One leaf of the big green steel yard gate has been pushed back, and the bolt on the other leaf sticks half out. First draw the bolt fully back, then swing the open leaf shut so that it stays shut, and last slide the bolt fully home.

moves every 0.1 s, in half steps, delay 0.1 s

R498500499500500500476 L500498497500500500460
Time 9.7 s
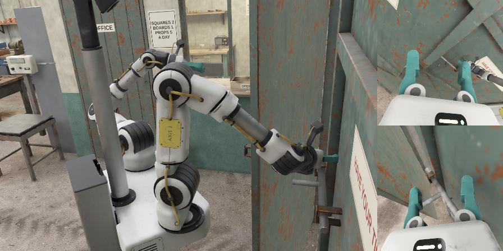C522 R584615453566538565573492432072e488549430 L509568547596522481491460409072e401609564

R498498506500506500500 L504502495502502501460
R497496516501514498500 L510510491506502502460
R496498530503524500500 L523520485510506506500
R495500540503532503500 L536530478516508508460
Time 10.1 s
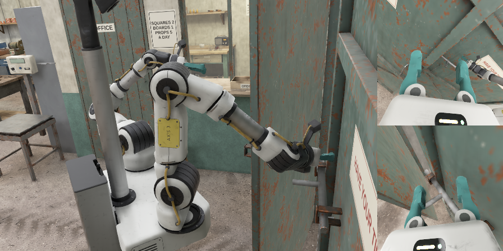C522 R584615456572537559566492425048e485548432 L511570545595525480490463407037e403608565

R493502543501536508500 L545536475519510511463
R495502537501536514500 L546538470519510511500
R498502530503534518500 L546538470519510511500
R499498523503532521500 L544538472519510511500
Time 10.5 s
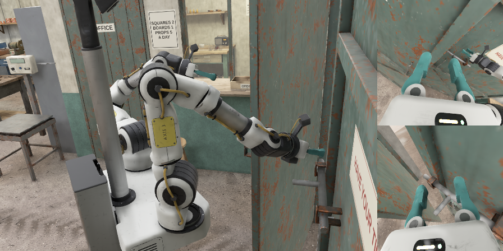C522 R583616464581543541546498411048e477549434 L520578540591535478486475404020e409602568

R500496518505530525500 L546538470519510511500
R501494514507530526500 L544536472521510509500
R502496510507528526500 L546538473521510509500
R501500506504526527500 L546538473519510511500e544458503
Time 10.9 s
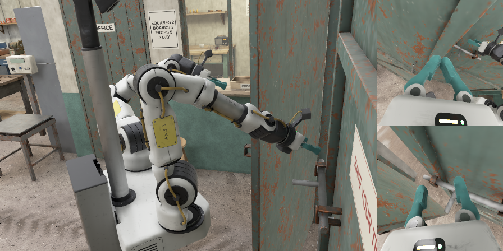C522 R583615468579556526525509404048e477549433 L530586535586545477480488403000e418595570

R500510503499522526500 L544536472518510510500e541460501
R499522502494520526500 L540534474518510507500
R497532503489516522500 L531528479515508507500
R495540503486514520500 L520518485510504503500
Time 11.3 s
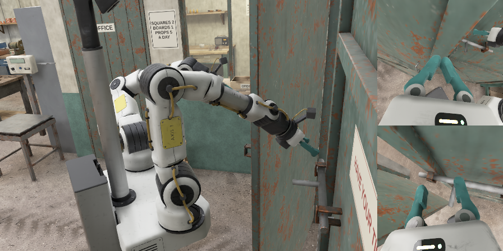C522 R583619469570570513509509401048e483548433 L539594530581553477474498404000e427587570

R492546501484512516500 L509508492504502501500
R487548500484512510500
R481548497486516504500
R475544495490518499500
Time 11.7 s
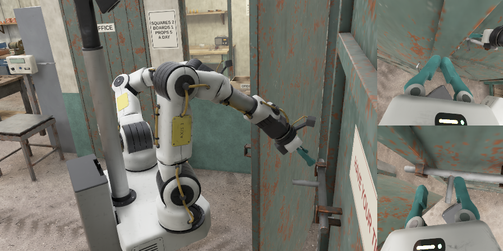C522 R581629470565576498499498400048e490549436 L540595529581554477473500404000e428586570

R470540496495524493500
R466532497500528487500
R463528501505530481500
R460522501506530477500 L498498499
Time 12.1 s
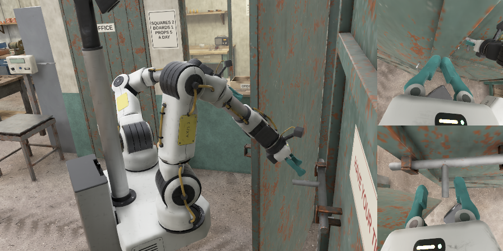C522 R575637469569571485481498402048e493549438 L540595529581554477473500404000e428586570

R466516500507526480500
R476510501506518484500
R487506500502510491500
hold
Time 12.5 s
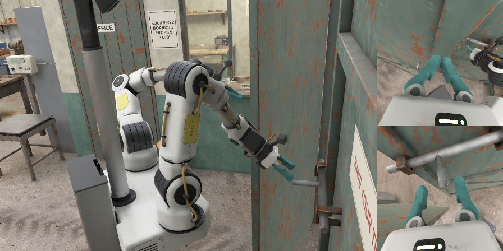C522 R570639470575563478468504405048e495550440 L540595529581554477473500404000e428586570

hold
hold
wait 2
R497498495 L497496495
L495496493
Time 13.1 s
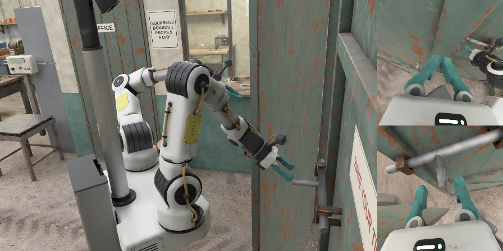C522 R570639470574563477468504405048e495550440 L540595529581554477473500404000e428586570

R497498495
hold
hold
hold
R514510493 L509506495
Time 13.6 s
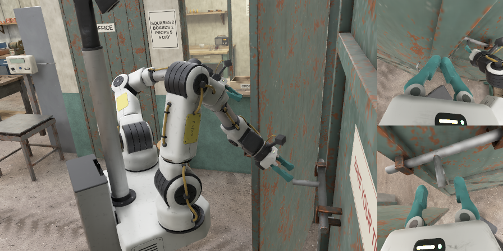C522 R569639470574563477468504406048e495550440 L540594529581554477473500404000e428586570

R529524487 L518516491
R543534483 L526522488
R544536485 L529520487502498501500
R536530485 L523516491
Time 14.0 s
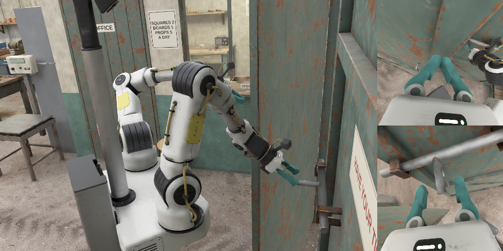C522 R576644468574563477467504406048e504553442 L544598527581554477473500404000e432584570

R523520488 L514510493
R508508494501498498500
hold
R496498499
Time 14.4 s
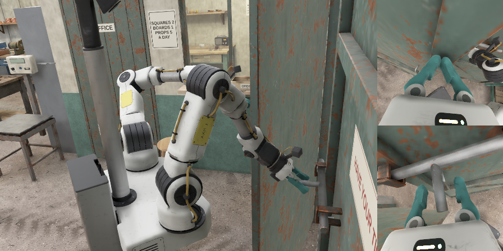C522 R581648466575563478468504405048e507554443 L547600526581555478474500404000e434582569

hold
hold
hold
hold
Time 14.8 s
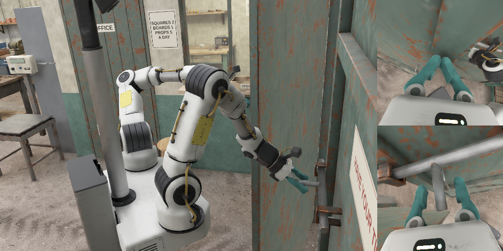C522 R580648466575563478468504405048e507554443 L547600527581555478474500404000e434582569

R500498500 L500498497
hold
hold
hold
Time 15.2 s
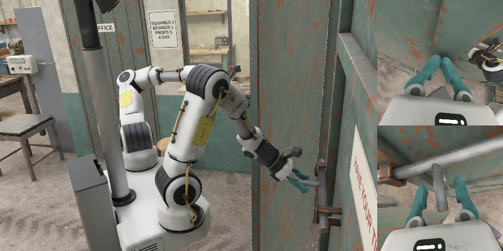C522 R581648466575563478468504405048e508554443 L547600527581555478474500404000e434582569

R498498499500500500460
R498498499500500500460
R497498497500500500460
hold
R500498497500500500460
R500498497500500500476
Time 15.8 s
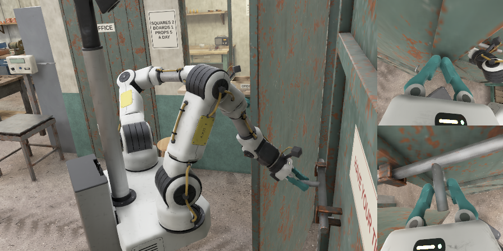C522 R581648466575563478468504405017e507554443 L547600527581555478474500404000e434582569

hold
hold
R498498493
R496498483
R493498468
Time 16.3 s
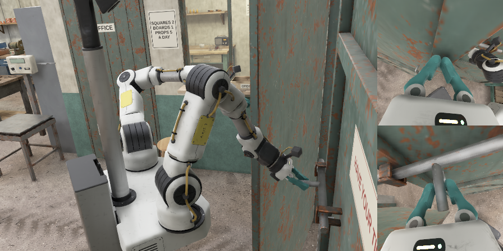C522 R581648466575563478468504405017e507554443 L547600527581555478474500404000e434582569

R488498449 L497498495
R481498429
R477498418
R477498421500506500500
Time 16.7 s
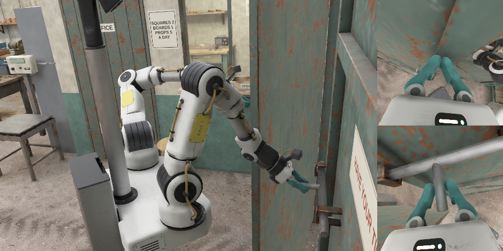C522 R578648460575563480471505405017e502552440 L548600528581555478474500404000e434582569

R484498435
R488498451
R492498462
R494498466
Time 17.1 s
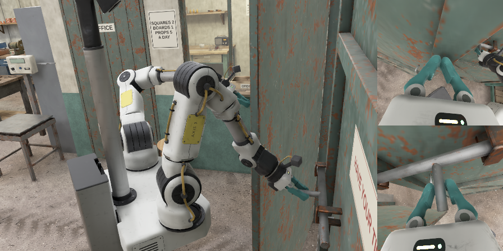C522 R576648453575563480470505405017e500551438 L547600527581555478473500404000e434582569

R494498466
hold
hold
hold
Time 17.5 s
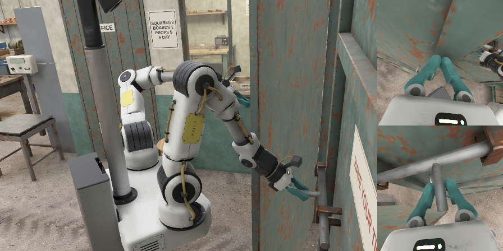C522 R576648453575563480470505405017e499551438 L547600528581555478474500404000e434582569

R499498479 L500496484
R502498491 L505496481
R504498493 L518496476501498498500
R504498493 L530498476500496500500
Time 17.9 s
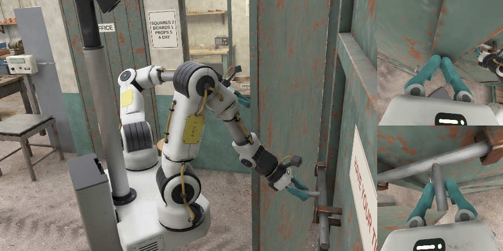C522 R576648453575563479469505405017e501551438 L549600525581554478474500403000e436580568

L543500473500496500500
L552500468500494500500e547458472
L559498463501494498500e552452463
L565498460501492498500
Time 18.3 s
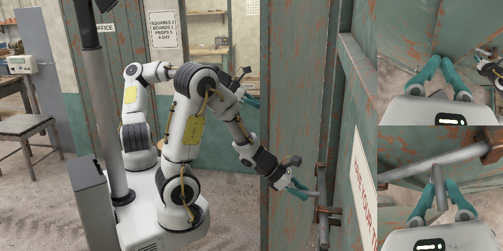C522 R576648453575563479469505405017e501551439 L557600521582555481477500403000e443575565

L570498460500492500500
L574498458500492500500
L577498457501492498500
L580496457501490498500
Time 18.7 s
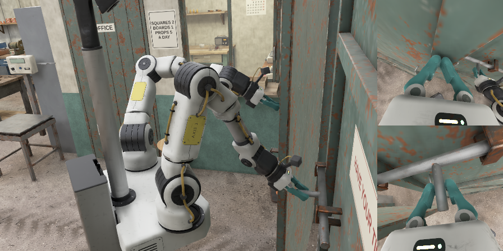C522 R576648453575563478469505405017e501551439 L572600513582555485482500402000e457567556

L580496457500490497500
L579496459498492499500
L575496463500492500500
L569498467501492498500
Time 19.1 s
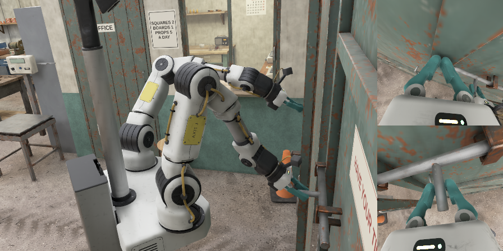C522 R576648453574563478468505405017e501551439 L591600505583555490489499401000e478568545

L563498472501492498500
L555498475501494498500
L544498479501494498500
L535500483
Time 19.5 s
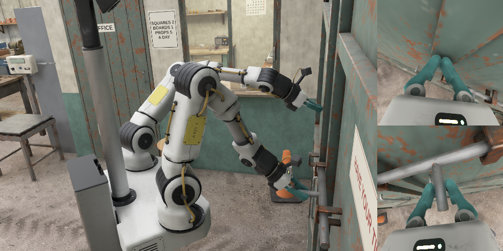C522 R576648453574563478468505405017e501551439 L603600500584555495493500400000e489573538

L526500488
L515500492500498500500
L511500493
hold
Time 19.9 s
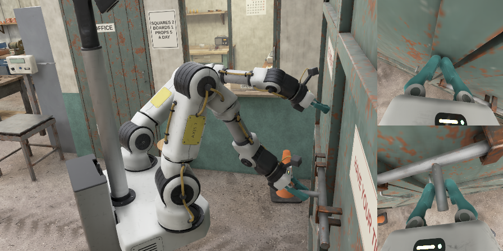C522 R576648453575563478468505405017e501551439 L606600499584555496495500400000e493575535

hold
L502500501498500499540
R504498495 L490500509498500499540
R507498504 L464500525500500500540
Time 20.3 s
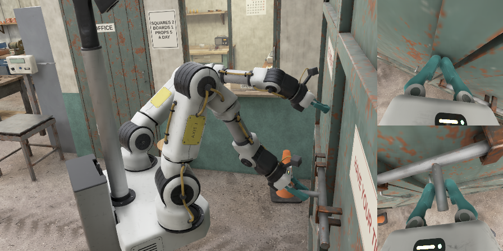C522 R576648453574563478468505405017e501551439 L605600500584554495495500400000e491575537

R512498517 L441498537500500500540
R519498537 L432498547500500500540
R528498560 L436502551502500501540
R534498581 L445506556500500503523
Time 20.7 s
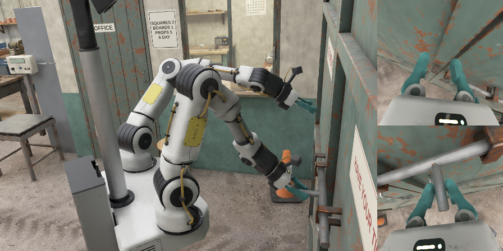C522 R577648456574563476466504406017e505553441 L591599506584553496495501400051e478567544

R536498588 L455508557
R536498588 L470508545
R533498579 L483504527
R525498560 L494502510
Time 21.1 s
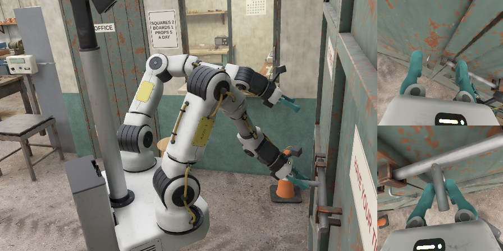C522 R581648468574563475465504406017e509555445 L584600514584554496495500400060e470565547

R521498546 L500502503
R519498539
R519498537
R519498534e501504514
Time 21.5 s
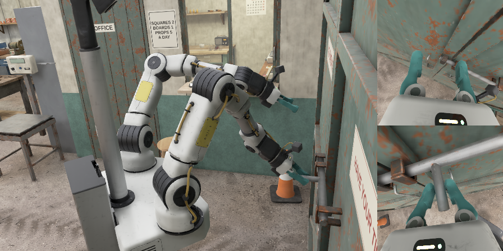C522 R583648474574563475465504406017e513557448 L583600513584554496495501400060e468564547

R516498531e497502513
hold
hold
hold
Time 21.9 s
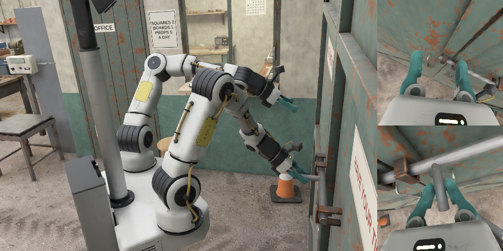C522 R583648475574563475465504406017e512557449 L583600513584554496495501400060e468564547

hold
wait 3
L507502514
L509504518
L510504519
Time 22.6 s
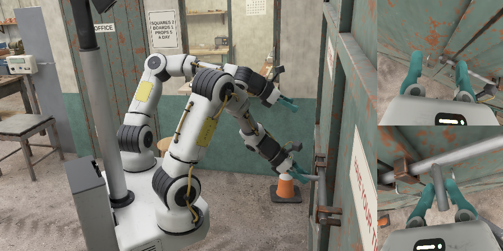C522 R583648475574563475465504406017e512557449 L583600514584554496495501400060e468564548

L509504518
hold
hold
hold
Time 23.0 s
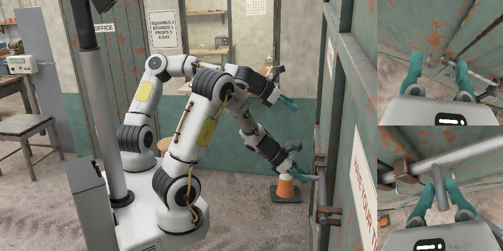C522 R583648475574563476465504406017e512557449 L584600515584554496495501400060e469565548

R509498510501494498540
R506498499501494498540
R504498498501496498540
R503498500500498500540
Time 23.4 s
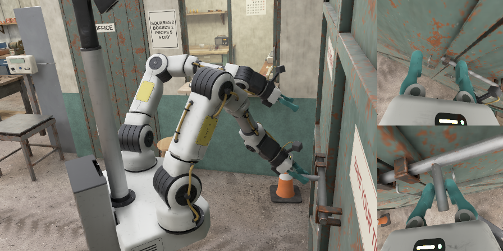C522 R584648475574563477467505406022e511556448 L584600517584555496495500400060e469565548

R496494499500498500538
R481484497
R462470502 L492496494
R450460510
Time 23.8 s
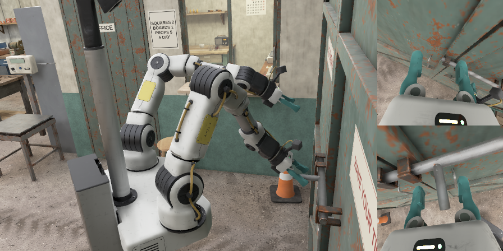C522 R581646475574563478468505405060e507555447 L585601516584555496495500400060e468564548

R442452519 L495498503
R442450522
R453462516
R468476507
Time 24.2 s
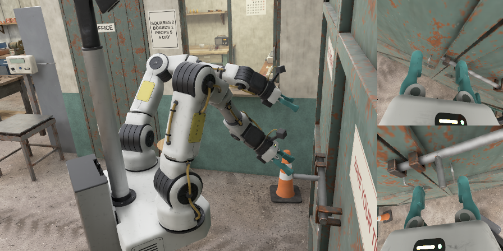C522 R570637479575563478468505405060e497551443 L584600517584555496495500400060e468565548

R486486501
R496494499
R498498499
hold
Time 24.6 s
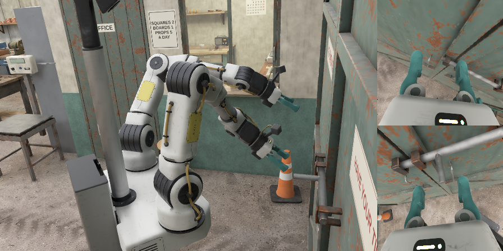C522 R569635479574563478468505405060e496550442 L585601517584555496495500400060e468565548

hold
hold
L497498497
R496498499
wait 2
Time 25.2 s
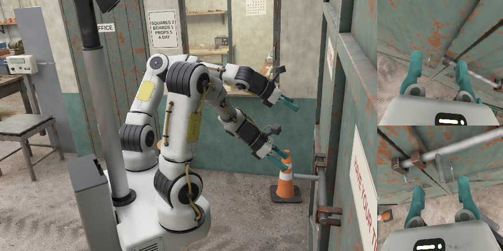C522 R568635479574563478468505405060e495550442 L585601517584555496495500400060e468565548

hold
hold
hold
hold
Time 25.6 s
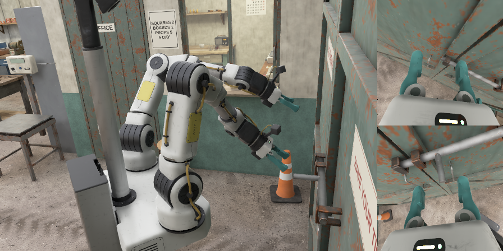C522 R568635479574563478468505405060e495550442 L585601517584555496495500400060e468565548

hold
hold
hold
